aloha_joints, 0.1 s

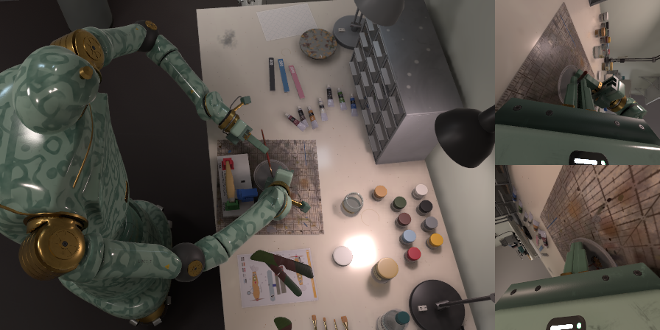R joints 58 2 -58 50 86 -50 -122, 611 79 18, 27 69 -67, -25 -63 -74, 0. L joints 39 49 -63 106 7 -26 126, 547 153 61, 76 -49 -43, 10 -56 82, 4. Torso joints 286. Base. Camera 422 -522 1354, 5 43 -90, 100 -6 3
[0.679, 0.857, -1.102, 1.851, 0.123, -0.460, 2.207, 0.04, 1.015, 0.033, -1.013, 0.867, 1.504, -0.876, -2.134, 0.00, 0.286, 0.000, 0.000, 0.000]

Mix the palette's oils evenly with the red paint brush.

[0.689, 0.818, -1.109, 1.850, 0.140, -0.509, 2.202, 0.00, 1.016, 0.025, -1.015, 0.848, 1.504, -0.878, -2.141, 0.00, 0.285, 0.000, 0.000, 0.000]
